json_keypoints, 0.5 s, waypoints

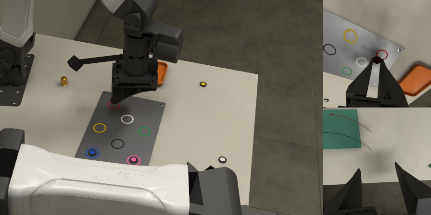R 399 -295 128, -4 6 -100, 2 100 6, 75. L 316 208 39, -1 1 -100, -4 100 1, 17. Camera 359 -603 804, 6 71 -70, 100 -1 8
{"right": {"points": [404.6, -302.5, 247.4, 398.4, -342.9, 125.0, 400.0, -248.1, 130.5]}, "left": {"points": [317.6, 206.9, 159.0, 315.5, 226.4, 39.1, 316.9, 189.6, 38.8]}}

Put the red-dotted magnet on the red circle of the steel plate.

{"right": {"points": [404.6, -302.5, 247.4, 398.5, -342.9, 125.0, 400.0, -248.1, 130.5]}, "left": {"points": [317.4, 218.8, 146.0, 317.9, 236.0, 26.1, 318.1, 202.6, 26.0]}}
